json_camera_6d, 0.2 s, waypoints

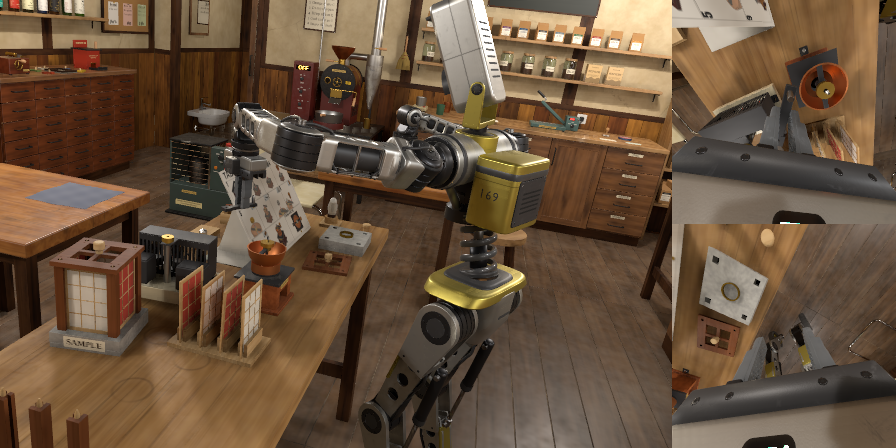R 200 -130 1757, -11 94 33, 89 -5 45, 52. L -227 -53 1356, -12 93 34, 68 32 -66, 13. Base. Camera 663, 11 -94 -33
{"right": {"position": [0.200, -0.130, 1.757], "rotation": [-0.442, -0.341, 0.830, 0.890, -0.053, 0.452], "gripper": 0.052}, "left": {"position": [-0.227, -0.053, 1.356], "rotation": [0.723, -0.153, 0.674, 0.681, 0.324, -0.657], "gripper": 0.013}, "base": [0.000, 0.000, 0.000]}

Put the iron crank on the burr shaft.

{"right": {"position": [0.199, -0.130, 1.757], "rotation": [-0.441, -0.342, 0.829, 0.890, -0.053, 0.452], "gripper": 0.052}, "left": {"position": [-0.178, -0.040, 1.354], "rotation": [0.569, -0.212, 0.794, 0.815, 0.275, -0.511], "gripper": 0.000}, "base": [0.000, 0.000, -0.001]}
